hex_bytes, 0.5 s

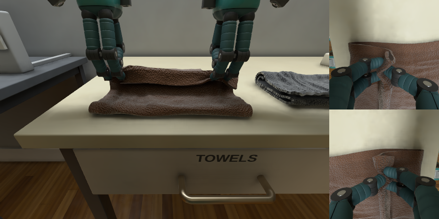R 104 75 266, 0 100 0, 0 0 -100, 0, tips 0 -5 141, 12 7 143, -12 6 143. L -92 72 265, 1 100 -1, 1 1 100, 0, tips 0 6 141, 12 -8 143, -12 -7 143. Base. Head 0 30. Camera 928, 0 50 87, 100 0 0

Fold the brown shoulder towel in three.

7EB78D86A800800800FFF80080080080080080080080080081086E85C800800800FFF800800800800800800800800800800800800800800
